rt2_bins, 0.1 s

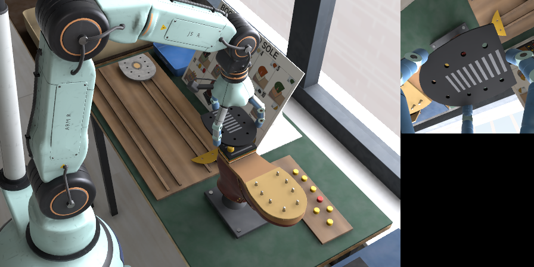R 381 -14 1076, 1 2 -100, 87 50 2, 116, tips 0 -67 147, 57 33 147, -57 33 146. Base. Camera -129 -738 1947, 35 60 -72, 86 -50 1

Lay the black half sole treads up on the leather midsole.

0 129 104 130 128 128 128 73 128 128 128 128 128 128 128 128 128 128 128 128
